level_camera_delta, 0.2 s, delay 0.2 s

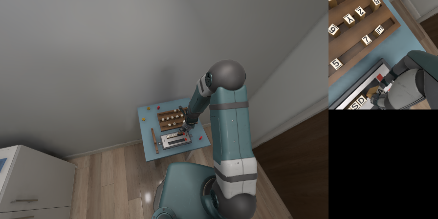R 120 827 375, -56 79 -24, 75 61 25, 2, tips 15 34 124, 16 58 125, 7 44 63. Base. Head 14 56. Camera 899, 0 83 56, 100 0 0

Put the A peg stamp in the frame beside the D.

R500515500500499500498t502517494i503483493m500500500
